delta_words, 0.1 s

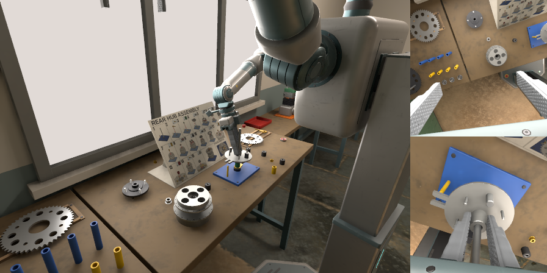R 150 466 922, 28 95 -15, 44 1 90, 27. L -164 -70 615, 0 100 0, 78 0 63, 128. Base. Camera 579, 0 40 92, 100 -1 0

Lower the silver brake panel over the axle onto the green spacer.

R right 1 down 21 tipaway 0 close 26 L right 0 tipaway 0 B500500500
